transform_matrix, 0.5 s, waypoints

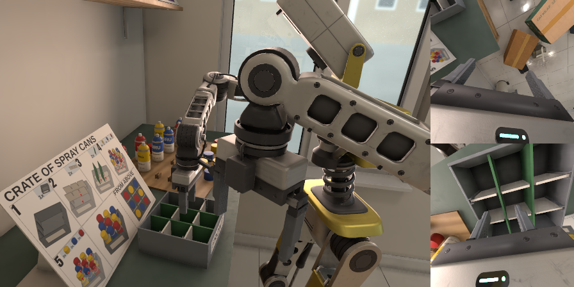R 448 15 89, 0 0 -100, 43 90 0, 53. L 386 395 308, 0 0 -100, -57 82 0, 110. Base. Camera 496 709 566, -15 -91 -38, -99 14 6
right matrix: -0.904 0.428 -0.002 0.448 0.428 0.904 0.001 0.015 0.002 0.000 -1.000 0.089; gripper: 0.053
left matrix: -0.824 -0.566 0.001 0.386 -0.566 0.824 0.000 0.395 -0.001 -0.001 -1.000 0.308; gripper: 0.110
base: 0.000 0.000 0.000

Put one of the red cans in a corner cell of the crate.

right matrix: -0.728 0.683 -0.059 0.482 0.681 0.730 0.050 -0.036 0.078 -0.004 -0.997 0.124; gripper: 0.063
left matrix: -0.824 -0.566 0.001 0.386 -0.566 0.825 0.000 0.394 -0.001 0.000 -1.000 0.308
